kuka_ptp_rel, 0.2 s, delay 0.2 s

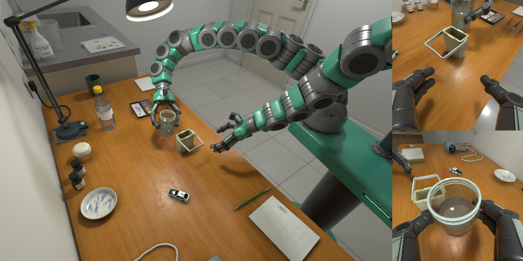R joints 44 23 -3 10 49 33 -43, 684 -417 855, 15 81 -57, 99 -10 12, 60, tips 0 -42 145, 12 34 146, -12 36 147. L joints -57 12 8 31 32 -12 61, 507 -287 834, 61 -43 -67, -58 -81 -1, 85, tips 0 52 146, 12 -51 147, -12 -51 147. Camera 825 223 1415, -29 -68 -67, -93 36 4

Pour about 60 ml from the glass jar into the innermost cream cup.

R: PTP_REL {A1 0.11, A2 -1.39, A3 -0.98, A4 1.06, A5 0.02, A6 -1.02, A7 -7.19}
R: GRIP(45.6)
L: PTP_REL {A1 -3.27, A2 1.23, A3 0.29, A4 -1.02, A5 5.23, A6 -1.24, A7 0.32}
L: GRIP(85.7)
